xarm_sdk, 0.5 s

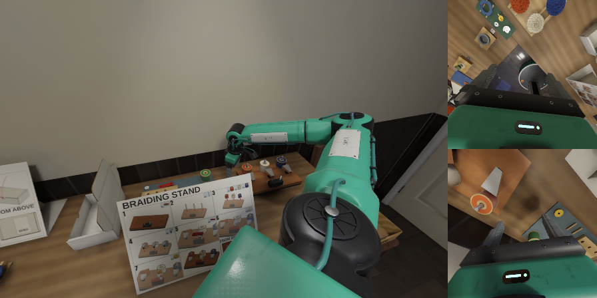R 449 -603 119, 9 -6 -99, -18 98 -7, 84. L 624 336 376, 0 0 -100, 0 -100 0, 110. Base. Head -53 35. Camera 108 -72 682, 49 -65 -58, -80 -60 0
right.set_servo_cartesian([449.2, -602.6, 119.5, -175.8, 4.4, -169.3])
right.set_gripper_position(650)
left.set_servo_cartesian([624.0, 336.0, 376.3, -180.0, 0.1, 0.1])
left.set_gripper_position(850)
base.move(0.0, 0.0, 0.0)
head.move(-53.1, 35.0)

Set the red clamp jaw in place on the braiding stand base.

right.set_servo_cartesian([491.3, -569.8, 121.1, -172.4, 3.9, -147.7])
left.set_servo_cartesian([623.8, 336.0, 376.3, -180.0, 0.1, 0.1])
base.move(0.1, 0.1, 0.0)
